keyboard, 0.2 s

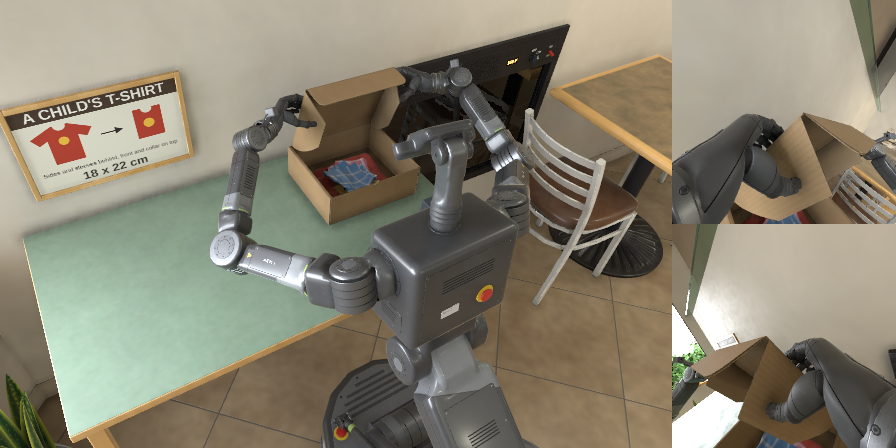R 199 871 1438, -77 32 -55, -64 -32 70, 64, tips 15 8 124, 21 87 126, 4 87 125, -12 87 122, -27 88 110. L -38 872 1306, 87 32 37, 26 32 -91, 61, tips 15 -9 125, 21 -85 126, 4 -85 125, -13 -85 122, -27 -86 109. Base. Camera 1157, 3 71 70, 100 -4 0

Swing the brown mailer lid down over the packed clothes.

R> d4 f6 s10 i3 j1 z2 thumb 0 -1 0 L> d6 f7 s9 i3 j2 z6 thumb 0 4 -1 index 0 -3 0 middle 0 -2 0 ring 0 -1 0 little 0 -3 0
